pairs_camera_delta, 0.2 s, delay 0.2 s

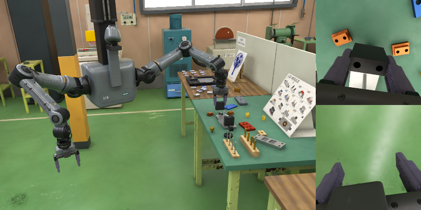R -475 326 1411, 4 93 36, -88 21 -43, 94. L 426 -11 1822, 4 93 37, 100 -5 3, 58. Base. Camera 1574, -4 -93 -36

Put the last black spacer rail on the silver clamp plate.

R: position x=+1 y=+0 z=+0 rotation rx=+0.0 ry=+0.0 rz=-0.1 | L: position x=+8 y=+22 z=-52 rotation rx=-0.3 ry=-0.3 rz=-0.5 grip=-10 | base forward=+0 left=+0 turn_left=+0.0
